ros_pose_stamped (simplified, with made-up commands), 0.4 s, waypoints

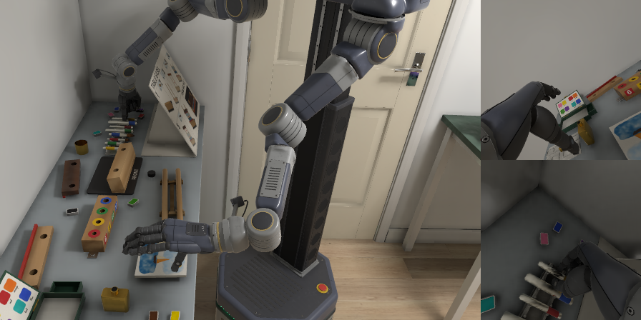R 288 -619 26, 23 18 -96, -65 -71 -29, 6, tips 15 32 124, 16 61 125, 6 44 75, -10 40 66, -21 39 60. L 691 146 151, 48 -43 -76, -57 51 -65, 96, tips 15 12 123, 21 -106 124, 4 -106 125, -13 -107 122, -28 -104 102. Base. Camera 1025 670 788, -62 -56 -54, -70 71 7
right_pose: {position: {x: 0.2882, y: -0.6195, z: 0.0256}, orientation: {x: -0.921, y: 0.361, z: -0.076, w: 0.127}}
right_gripper: {position: 0.0061}
right_thumb: {thumb_x: 0.0148, thumb_y: 0.0315, thumb_z: 0.1244}
right_index: {index_x: 0.0157, index_y: 0.0614, index_z: 0.1251}
right_middle: {middle_x: 0.0061, middle_y: 0.0440, middle_z: 0.0745}
right_ring: {ring_x: -0.0101, ring_y: 0.0402, ring_z: 0.0662}
right_little: {little_x: -0.0215, little_y: 0.0389, little_z: 0.0600}
left_pose: {position: {x: 0.6908, y: 0.1464, z: 0.1509}, orientation: {x: -0.382, y: 0.857, z: -0.315, w: 0.139}}
left_gripper: {position: 0.0960}
left_thumb: {thumb_x: 0.0150, thumb_y: 0.0120, thumb_z: 0.1231}
left_index: {index_x: 0.0211, index_y: -0.1057, index_z: 0.1242}
left_middle: {middle_x: 0.0040, middle_y: -0.1062, middle_z: 0.1253}
left_ring: {ring_x: -0.0125, ring_y: -0.1069, ring_z: 0.1215}
left_little: {little_x: -0.0281, little_y: -0.1044, little_z: 0.1022}
base: {forward: 0.0000, left: 0.0000, turn_left: 0.000}

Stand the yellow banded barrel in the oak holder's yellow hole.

right_pose: {position: {x: 0.2882, y: -0.6197, z: 0.0256}, orientation: {x: -0.921, y: 0.361, z: -0.076, w: 0.127}}
right_gripper: {position: 0.0000}
right_thumb: {thumb_x: 0.0148, thumb_y: 0.0365, thumb_z: 0.1243}
right_index: {index_x: 0.0157, index_y: 0.0574, index_z: 0.1251}
right_middle: {middle_x: 0.0061, middle_y: 0.0438, middle_z: 0.0745}
right_ring: {ring_x: -0.0101, ring_y: 0.0403, ring_z: 0.0663}
right_little: {little_x: -0.0212, little_y: 0.0389, little_z: 0.0600}
left_pose: {position: {x: 0.6903, y: 0.1463, z: 0.1513}, orientation: {x: -0.382, y: 0.857, z: -0.315, w: 0.140}}
left_index: {index_x: 0.0211, index_y: -0.1056, index_z: 0.1242}
base: {forward: 0.0001, left: 0.0002, turn_left: 0.000}
